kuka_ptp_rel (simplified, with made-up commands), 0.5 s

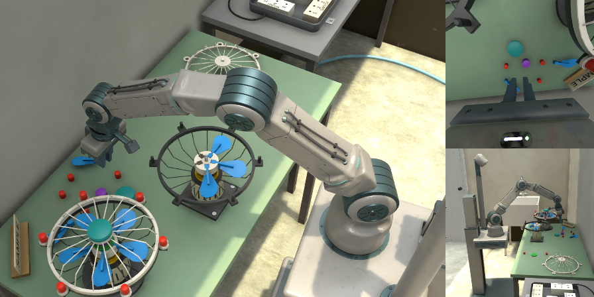R joints -23 40 -22 82 16 50 7, 682 82 143, 19 -1 -98, 17 99 2, 13. Torso joints 481. Base. Camera 97 746 1199, 24 -59 -77, -93 -37 0

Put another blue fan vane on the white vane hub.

PTP_REL {A1 13.25, A2 11.48, A3 9.62, A4 -13.16, A5 0.60, A6 -1.79, A7 -24.79}
